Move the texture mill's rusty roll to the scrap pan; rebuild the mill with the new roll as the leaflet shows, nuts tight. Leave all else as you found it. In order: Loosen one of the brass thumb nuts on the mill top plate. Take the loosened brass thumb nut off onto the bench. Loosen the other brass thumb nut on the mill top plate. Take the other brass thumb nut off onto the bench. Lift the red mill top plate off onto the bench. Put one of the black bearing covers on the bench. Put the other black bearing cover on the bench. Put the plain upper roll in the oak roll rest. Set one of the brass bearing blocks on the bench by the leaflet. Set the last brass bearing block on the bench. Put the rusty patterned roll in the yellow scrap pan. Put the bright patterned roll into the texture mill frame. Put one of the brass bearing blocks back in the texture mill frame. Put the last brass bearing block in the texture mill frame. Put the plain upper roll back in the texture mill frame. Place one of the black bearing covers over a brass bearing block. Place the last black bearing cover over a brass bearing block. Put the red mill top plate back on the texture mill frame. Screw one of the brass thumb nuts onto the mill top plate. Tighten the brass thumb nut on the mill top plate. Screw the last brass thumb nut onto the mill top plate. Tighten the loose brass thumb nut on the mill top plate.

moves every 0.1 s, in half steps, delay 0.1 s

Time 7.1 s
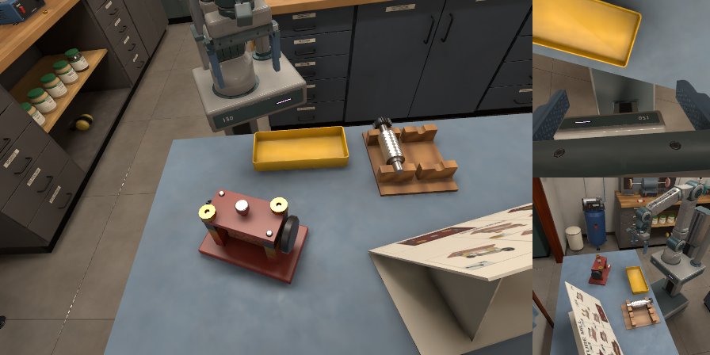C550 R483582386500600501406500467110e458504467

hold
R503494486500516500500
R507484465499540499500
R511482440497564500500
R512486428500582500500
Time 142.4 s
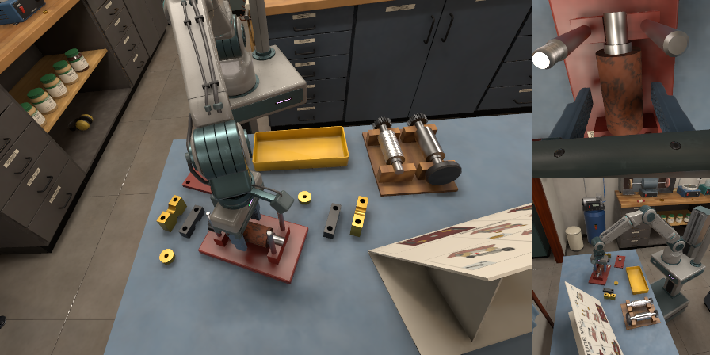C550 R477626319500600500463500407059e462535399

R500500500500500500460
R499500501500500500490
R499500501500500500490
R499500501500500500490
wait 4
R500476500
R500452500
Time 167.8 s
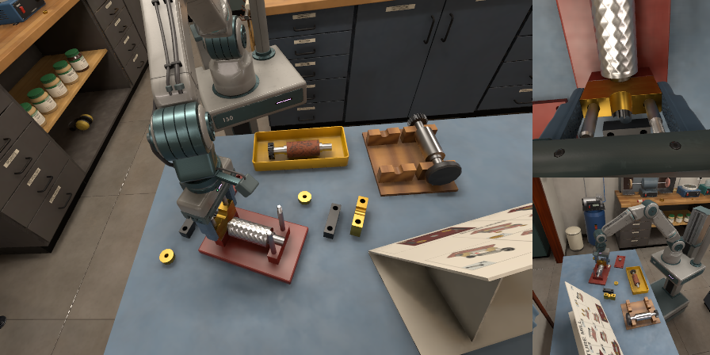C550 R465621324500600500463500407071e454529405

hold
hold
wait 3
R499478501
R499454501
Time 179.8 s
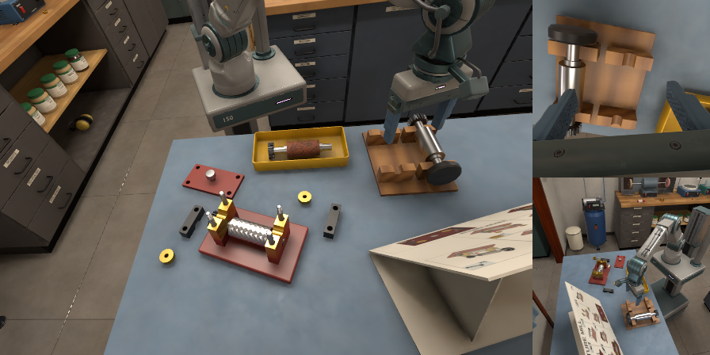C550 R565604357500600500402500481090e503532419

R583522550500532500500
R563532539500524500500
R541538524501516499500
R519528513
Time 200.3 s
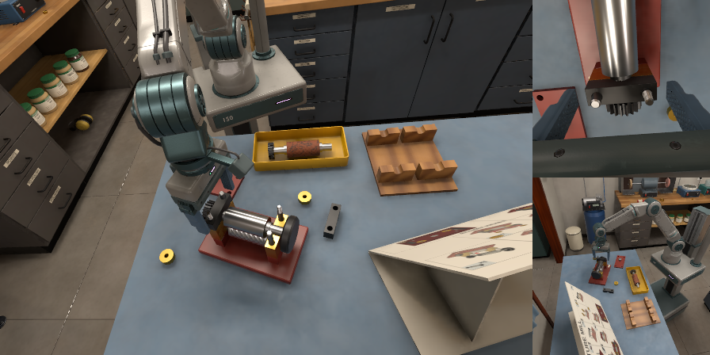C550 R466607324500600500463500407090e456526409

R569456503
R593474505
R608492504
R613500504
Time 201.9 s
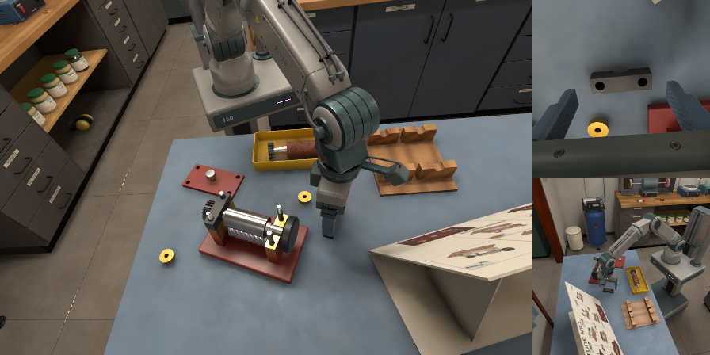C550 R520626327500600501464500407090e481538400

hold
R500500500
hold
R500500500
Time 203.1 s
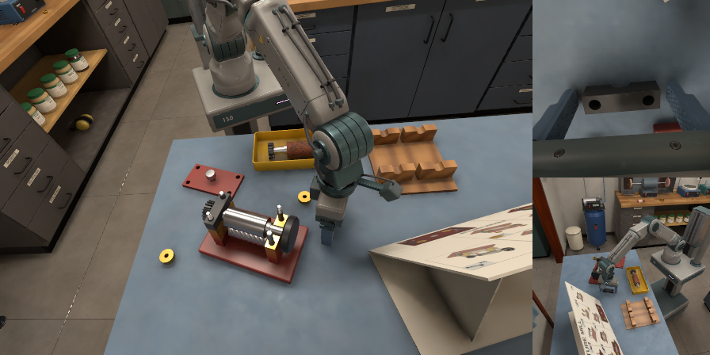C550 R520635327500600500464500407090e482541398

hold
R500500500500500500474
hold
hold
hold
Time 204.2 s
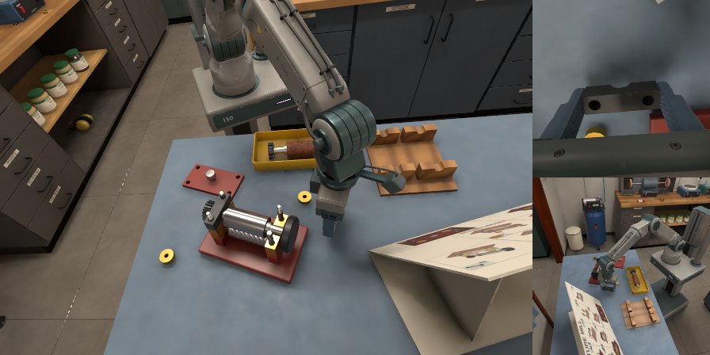C550 R520625326500600500464500407071e481538400

R477398489
R462404482
R442416471
R425430463
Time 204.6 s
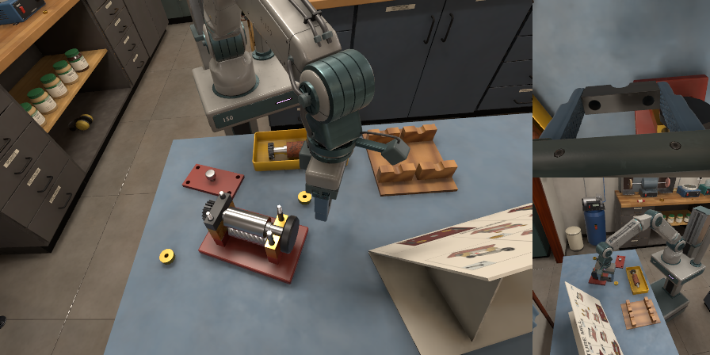C550 R513606323500600500464500407071e477534402

R410448457
R410466457
R426494464
R449514475
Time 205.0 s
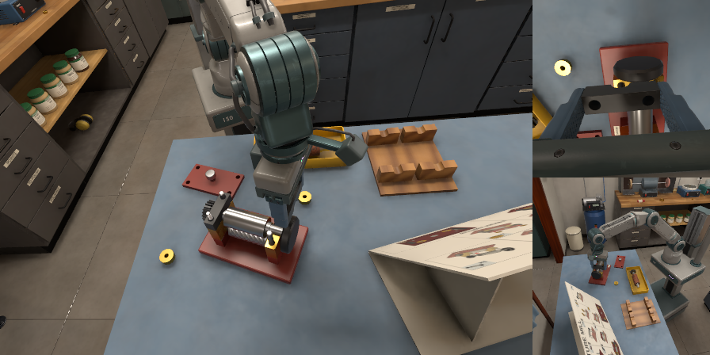C550 R496599315500600500464500407071e470536399

R473518488
hold
hold
hold
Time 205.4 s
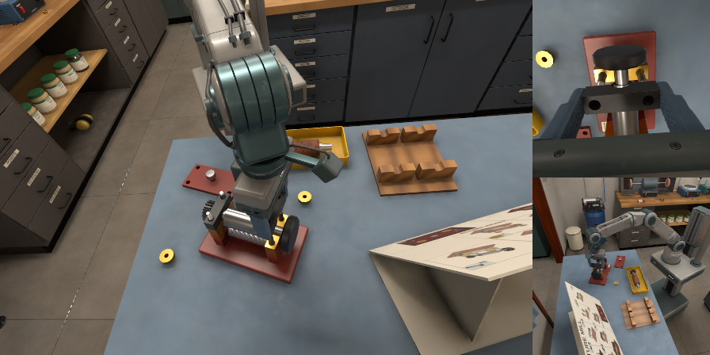C550 R492601313500600500464500407071e469537398

R500500500
R500506500
R500510500
R499512499
R499510499
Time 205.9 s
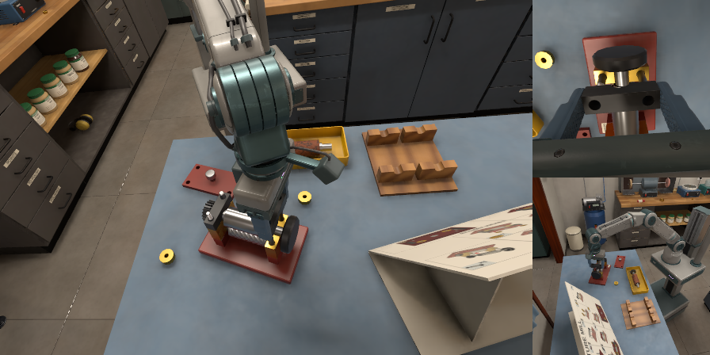C550 R492603313500600500464500407071e469538397

R500510500
R501510501
R501510501
R501510501
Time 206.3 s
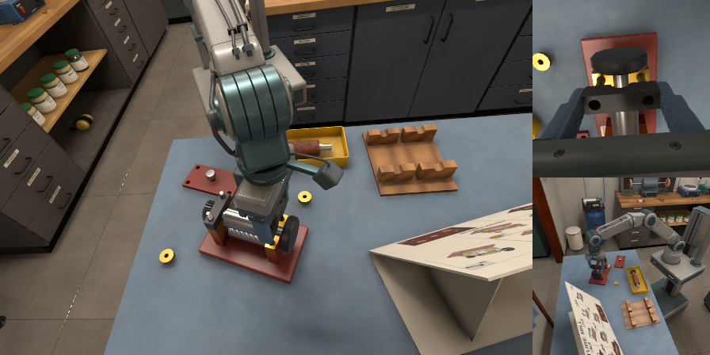C550 R492605313500600500464500407071e469538397

R501510499
R501510499
R500512500
R501512501
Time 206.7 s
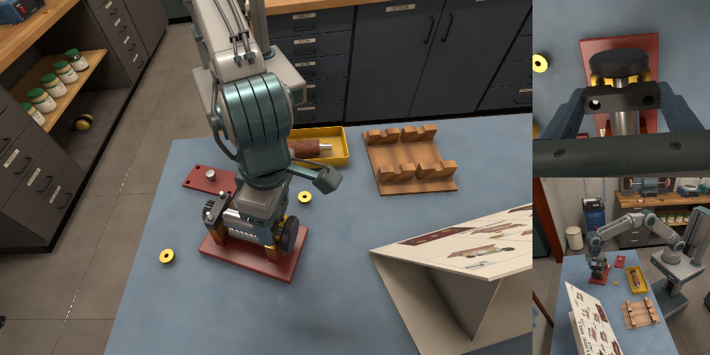C550 R492608313500600500464500407071e469538397

R501510501
R501510499
R501510499
R501510499
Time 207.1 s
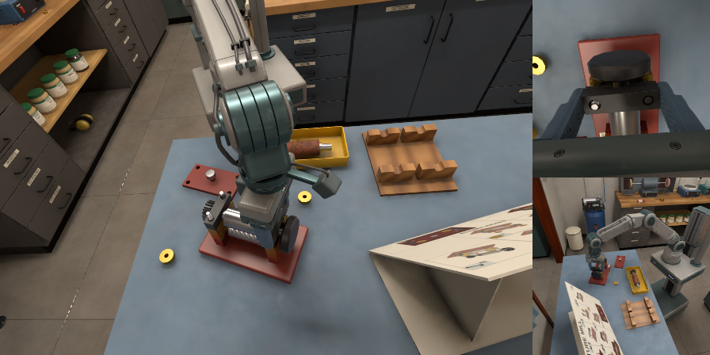C550 R492610313500600500464500407071e469539397

R501510501
R501512501
R503510500
R501510499
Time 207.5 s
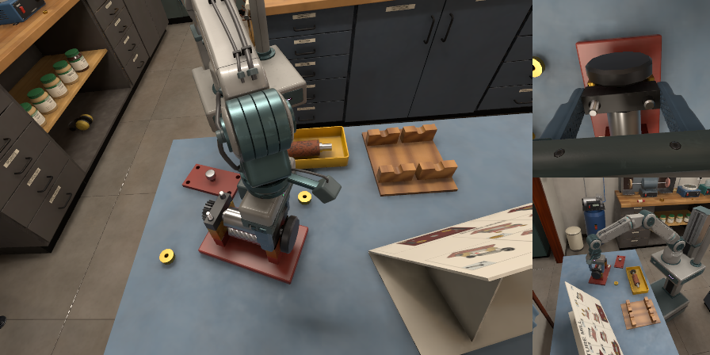C550 R492612313500600500464500407071e469539396

R501512499
R501510501
hold
hold
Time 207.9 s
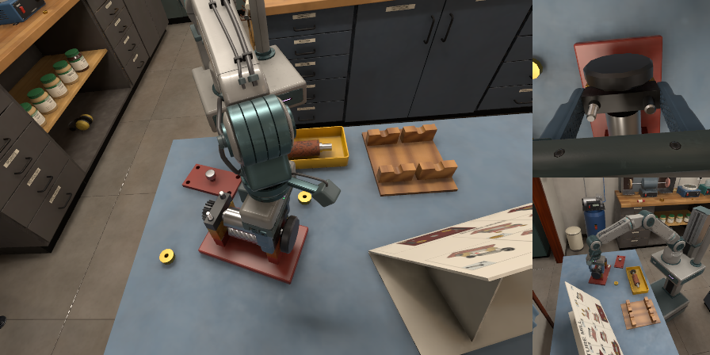C550 R492614313500600500464500407071e469539396

R500500500
hold
hold
hold
R500498500
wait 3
R500498500500500500519
R500500500
hold
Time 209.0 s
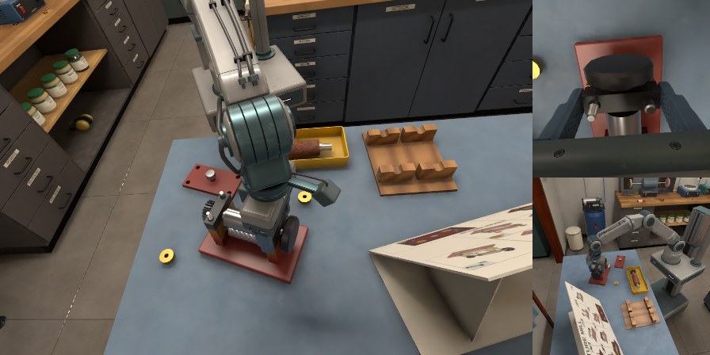C550 R492614313500600500464500407090e468539396

hold
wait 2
R500478500
R501456501
R496434507
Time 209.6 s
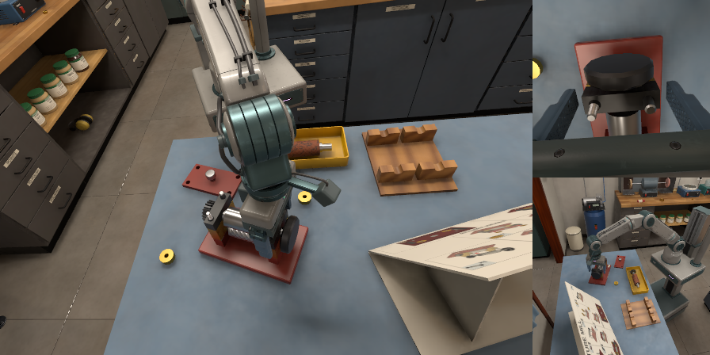C550 R492611313500600500464500407090e469538397

R486432517
R465446541
R446468564
R432492581
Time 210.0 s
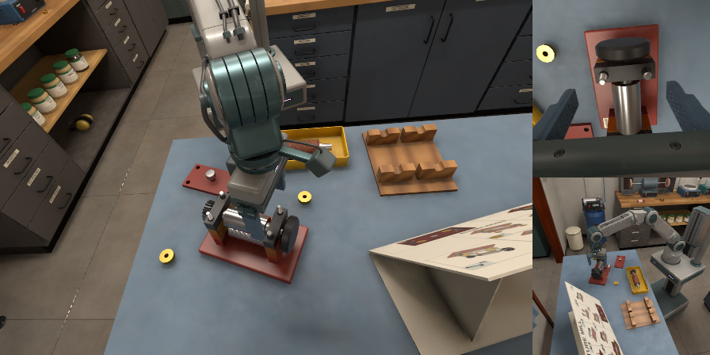C550 R488600318500600500464500407090e465529405

R427508586
R427518586
R427520586500500500500
R427522586
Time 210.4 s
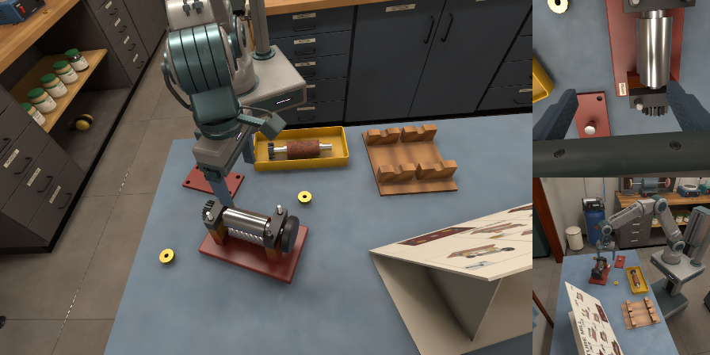C550 R473601335500600500464500407090e458517421

R430524586
R433530580
R437540573
R448554561
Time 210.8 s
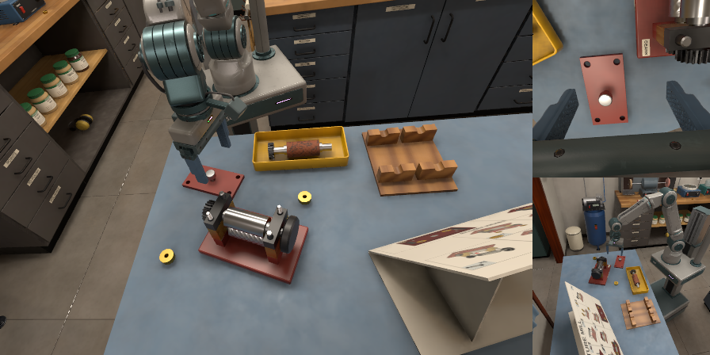C550 R460607352500600499464499407090e454511433

R461566549
R476568530
R489558514
R496534504
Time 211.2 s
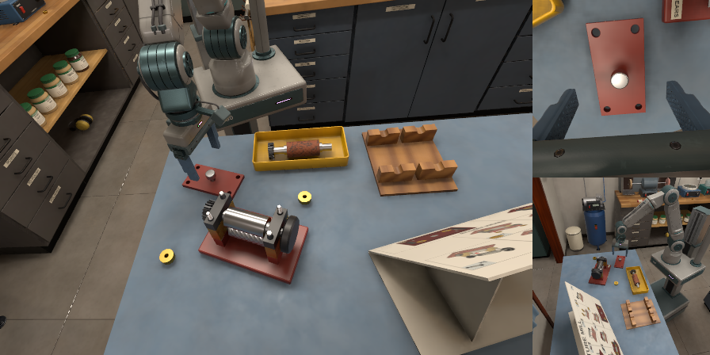C550 R452620361500600499464500407090e452511433

R499514501
hold
hold
hold
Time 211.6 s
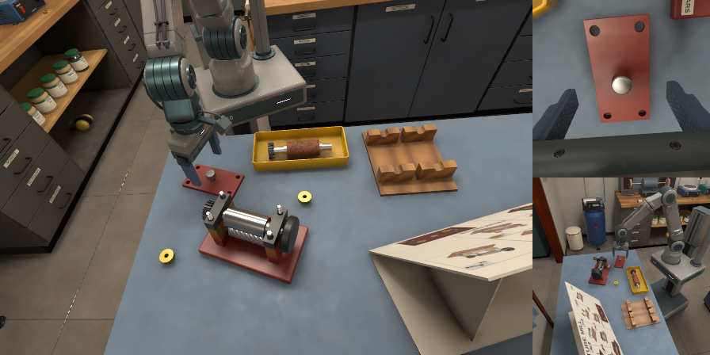C550 R452623361500600500464500407090e452512432

R500520497500500500460
R500542497
R500550497
R500538500
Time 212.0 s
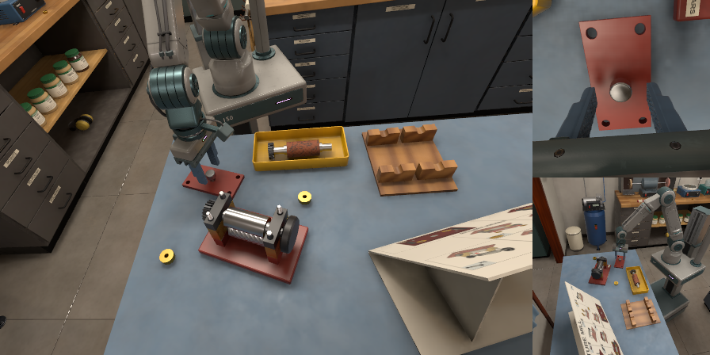C550 R452630360500600500464500407050e452514428

R500518500
R500506500
hold
hold
R500500500500500500466
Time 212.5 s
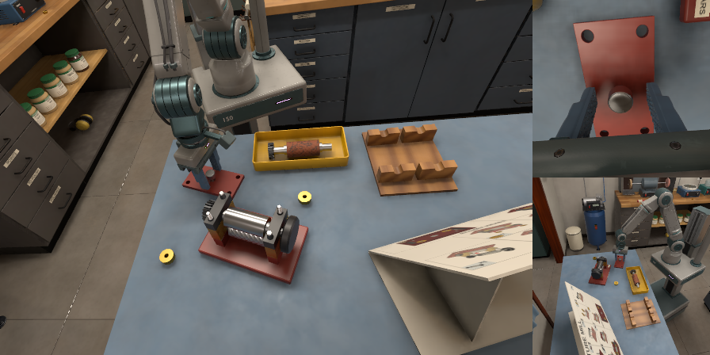C550 R452632360500600500464500407050e451514426

hold
hold
hold
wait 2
R500474500500500500490
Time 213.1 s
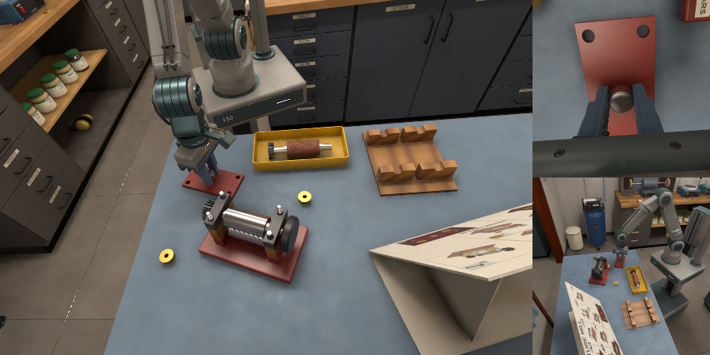C550 R452632361500600500464500407023e451514426

R500446500
R503416494
R506402491
R514400477
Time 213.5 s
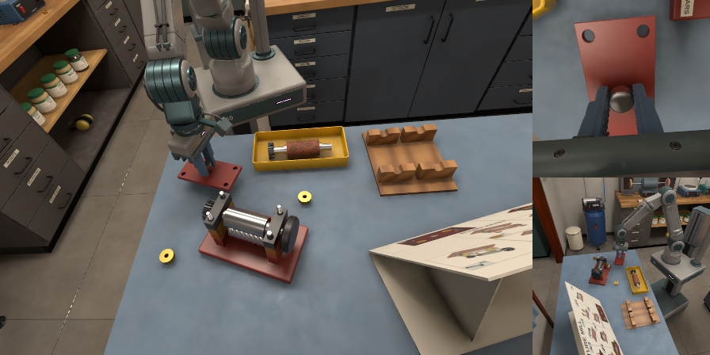C550 R453619360500600500464500407023e453511433

R521406464
R533420446
R543434433
R550448420
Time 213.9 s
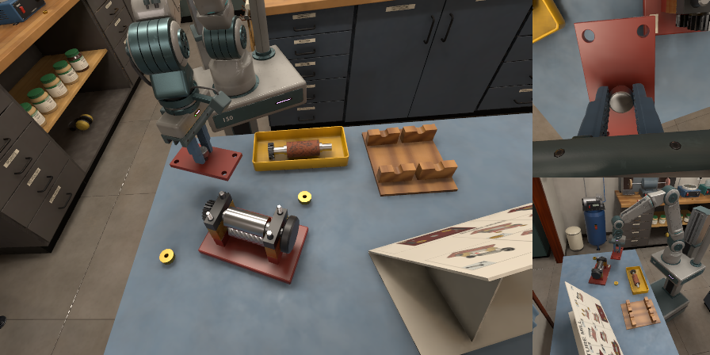C550 R459602350500600500464500407023e454511432

R554462413
R556470409
R557474410
R556478414
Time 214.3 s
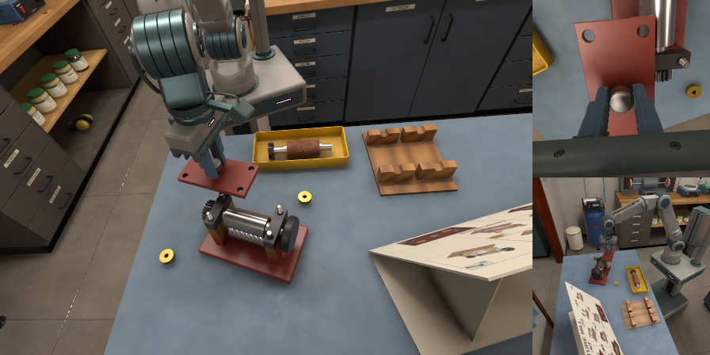C550 R470596332500600501464501407023e457519418

R553488420
R540504436
R526518456
R511514480
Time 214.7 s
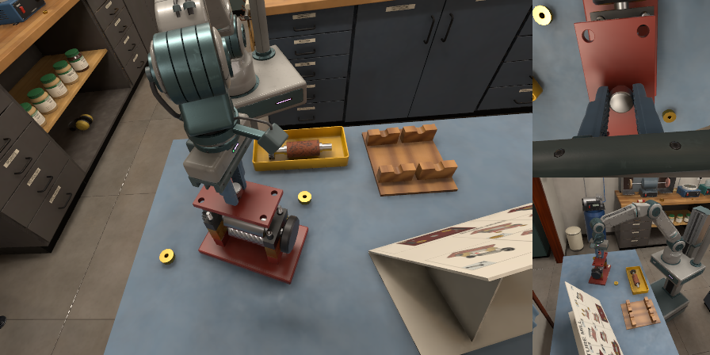C550 R478597319500600500464500407023e462529405

R503502494
hold
hold
hold
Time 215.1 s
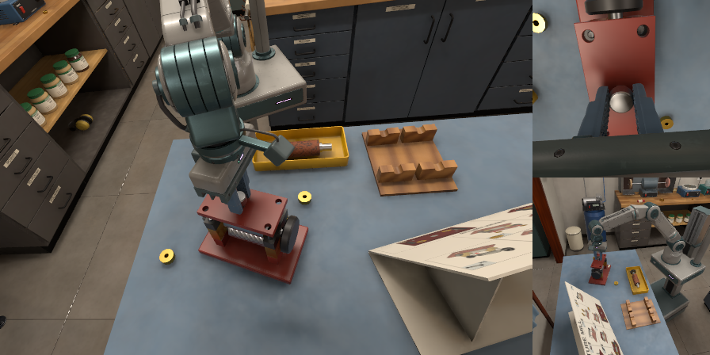C550 R479598318500600500464500407023e462530404

R500496503
R500500503
R499504501
R500506500
R499506501
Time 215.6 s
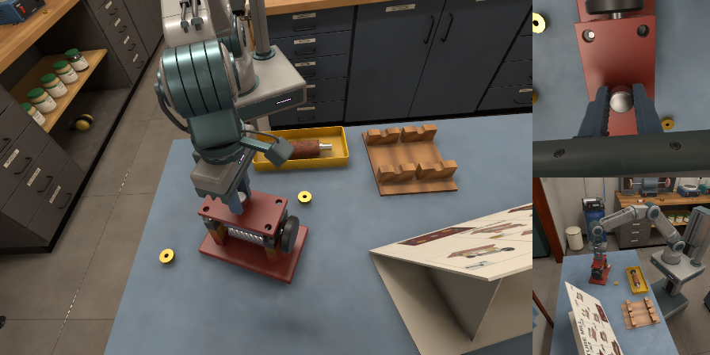C550 R479600318500600500464500407023e462530404

R500506503
R499506501
R500504500
R500506500
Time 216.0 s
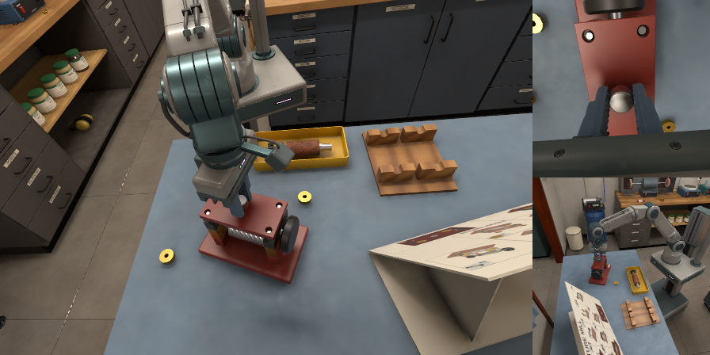C550 R479602318500600500464500407023e462530404

R500506503
R500506503
R499504501
R500504500
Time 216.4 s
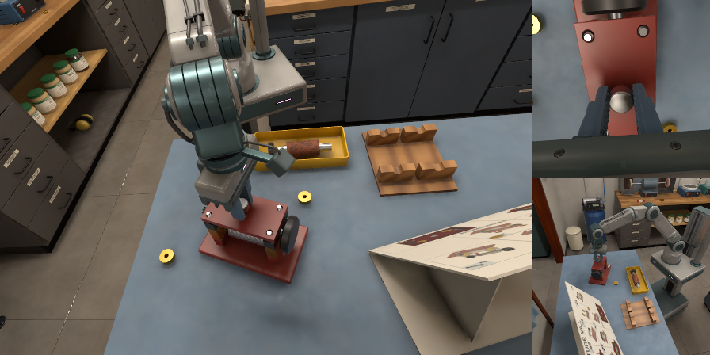C550 R479604318500600500464500407023e462530404

R500506500
R500504500
hold
hold
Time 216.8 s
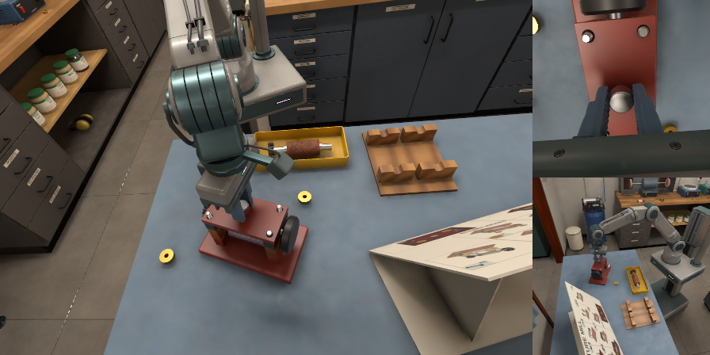C550 R479605318500600500464500407023e462531403

R500496500
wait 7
R500500500500500500527
hold
hold
